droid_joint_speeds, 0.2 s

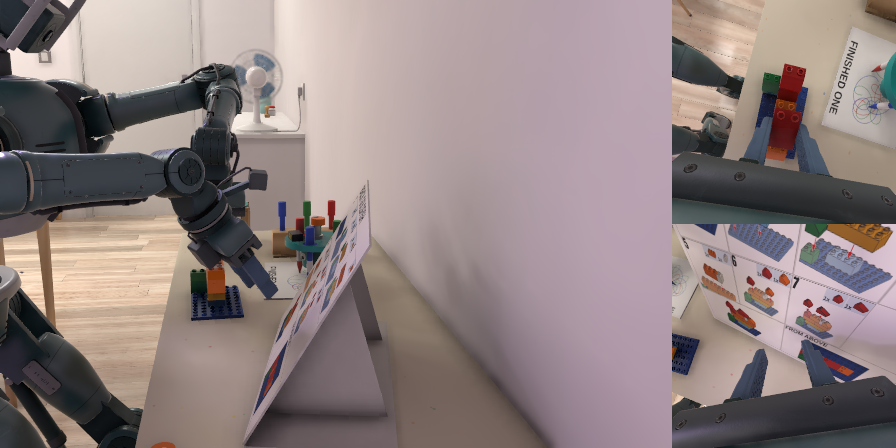R joints 99 71 -102 120 -99 52 17, 479 -235 155, 47 33 -82, 57 -82 0, 44. L joints 105 14 -108 105 104 -96 8, 364 78 129, -7 39 -92, 98 19 0, 31. Torso joints 315. Base. Camera 574 -1157 473, 1 97 -24, 100 -1 2

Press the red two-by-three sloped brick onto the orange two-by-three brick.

[0.00, 0.00, 0.00, 0.00, 0.00, 0.00, 0.00, 0.60, -0.04, -0.20, -0.17, -0.01, -0.19, -0.01, 0.28, 1.00, 0.000, 0.000, 0.000, 0.00]
